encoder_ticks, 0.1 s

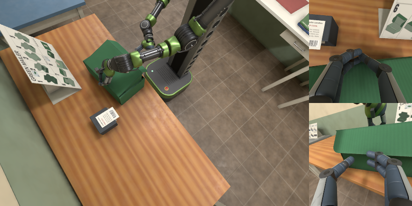R joints -22 -18 90 101 -46 -12, 461 26 130, 88 44 -17, 44 -90 -6, 29, tips 0 -23 146, 12 22 147, -12 23 146. L joints -11 28 63 42 -58 73, 748 43 142, 58 -1 -82, -3 -100 0, 0, tips 0 4 145, 12 -5 146, -12 -5 146. Torso joints 715. Base. Camera 808 483 934, -28 -19 -94, -79 60 12
1800,1838,3070,3199,1527,1907,29,0,-23,146,12,22,147,-12,23,146,1924,2361,2762,2523,1393,2884,0,0,4,145,12,-5,146,-12,-5,146,715,0,0,2048

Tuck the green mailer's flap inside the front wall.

1800,1839,3074,3191,1528,1919,30,0,-24,145,12,23,147,-12,23,147,1923,2360,2763,2523,1393,2885,0,0,3,145,12,-3,145,-12,-3,145,715,0,0,2048
